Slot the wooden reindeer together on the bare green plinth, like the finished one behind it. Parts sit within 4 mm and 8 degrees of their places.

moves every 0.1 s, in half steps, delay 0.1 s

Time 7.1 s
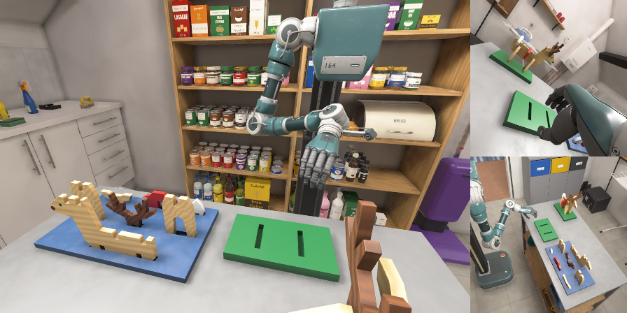C524 R549569366467589469463457418045t515517624i521577625m504577625r488578622l473580609e526557466

R342462446534504545500e489492449
R346460457534504538500e489490450
R351460470534502532500e491490454
R362460481534502526500e492488458
R374462491531500520500e491488461
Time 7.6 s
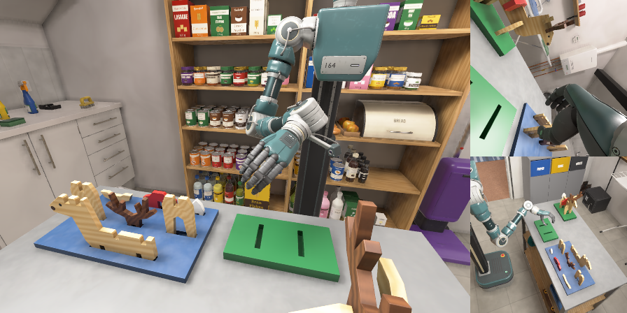C524 R508560353436577495474472408045t515517624i521577625m504577625r488578622l473580609e524555453

R387464497528500517500e493488464
R402470502527498513500e494490468
R418474504523498508500e494490472
R432480507517498506500e493490477
R447484508513498506500e495492482
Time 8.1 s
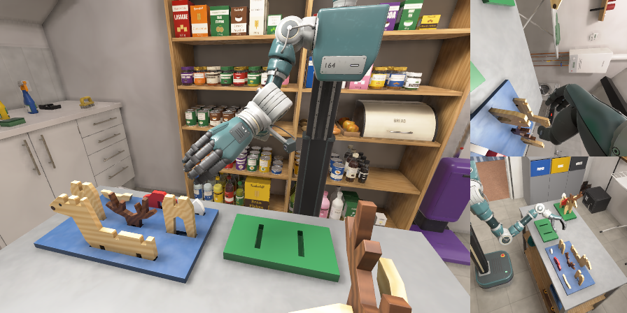C524 R479552352427567512477493403045t515517624i521577625m504577625r488578622l473580609e522552444

R464488506510498505500e497494486
R478490504507498502500e498496490
hold
hold
hold
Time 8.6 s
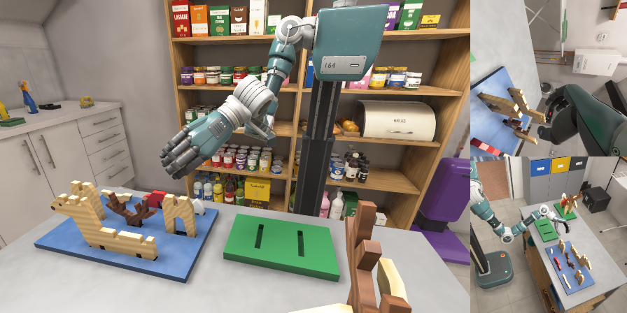C524 R470549353425565517478500402045t515517624i521577625m504577625r488578622l473580609e522551441

hold
hold
R501498504
R501496504
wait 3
R503516501t500503500i500497500m500497500r500496500l500498500
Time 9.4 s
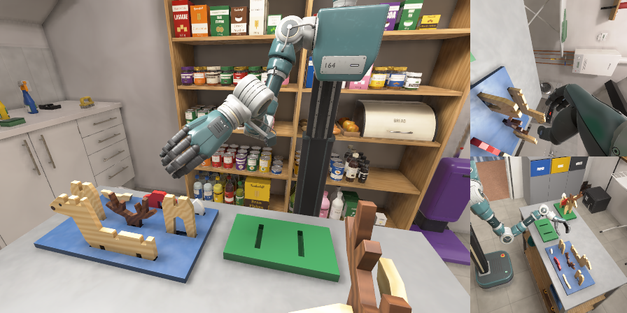C524 R470549354425565517478500402045t515517624i521577625m504577625r488578622l473580609e521551442

R501534502t500505500i500496500m500496500r500495500l500496500
R501548504503500501500i500496500m500496500r500495500
R500550504503502501500t500504500i500496500m500496500r500495500l500496500
R501554502t500504500i500496500m500496500r500495500l500496500
R501554502502500499500i500496500m500496500r500495500
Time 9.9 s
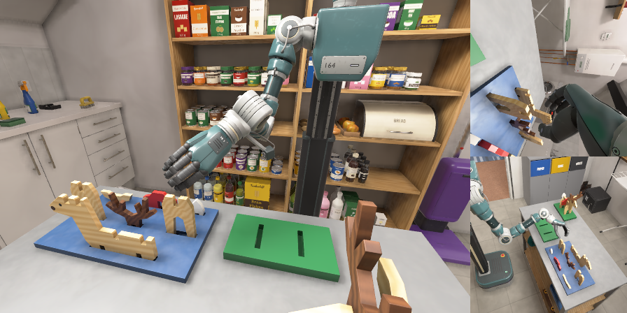C524 R469559354425564518477501403035t515522624i521572625m504572625r488572622l473575609e523552444

R501552502502500499500t500504500i500496500m500496500r500495500l500496500
R501552502t500504500i500496500m500496500r500495500l500496500
R503552501t500504500i500496500m500496500r500495500l500496500
R503552501t500504500i500496500m500496500r500495500l500495500
R503546501t500504500i500496500m500496500r500495500l500495500
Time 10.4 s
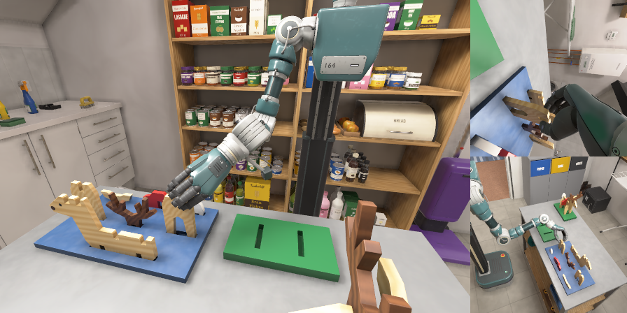C524 R469573354426564519477502403024t515527624i521566625m504566625r488564622l473569609e525554447

R503538501t500504500i500496500m500496500r500495500l500495500
R503524501t500504500i500496500m500496500r500494500l500494500
R503510501t500504500i500496500m500496500r500494500l500494500
R503502501t500504500i500496500m500496500r500494500l500494500
Rt500504500i500495500m500496500r500495500l500494500
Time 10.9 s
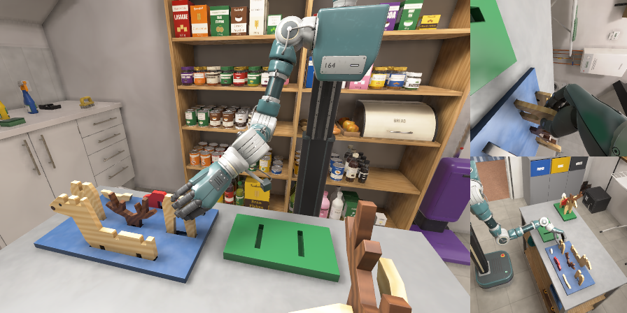C524 R469580354426564519477502403012t515533624i521560625m504560625r488555622l472561610e526555448

Rt500499500i500495500m500496500l500494500
Ri500501500m500496500l500495500
Rt500506499i500498499m500500499r500500499l500498500
R503488501t501514496i500496498m500500499r500501500
R503468503t502520494i499491497m500499499
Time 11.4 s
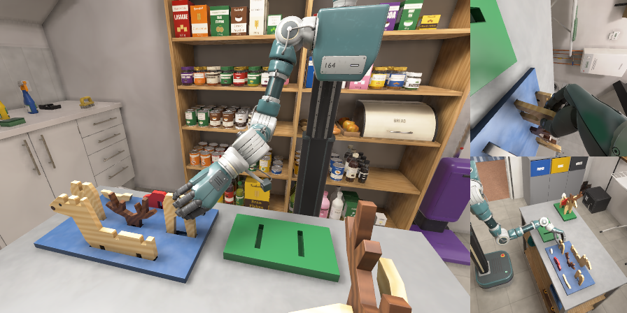C524 R469580354426564519477502403009t515533625i521557625m504557625r487552622l472554610e526555448

R511456502503494501500i499490497m500496499
R530462501505482502500i499489496m500495498r500498499
R548476501507470506500
R556488502508464505500
R559492503509462507500
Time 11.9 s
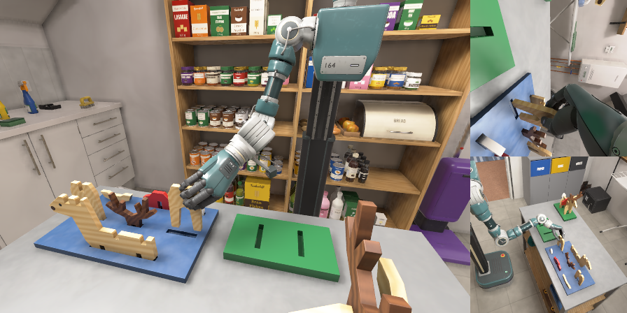C524 R475572354422562510491506401007t515536624i521558626m504558625r487553622l472554610e524555451

R561494502508462505500
R563496501508462505500
R563496501510462505500
R563496501511462506500
R565496501509462507500
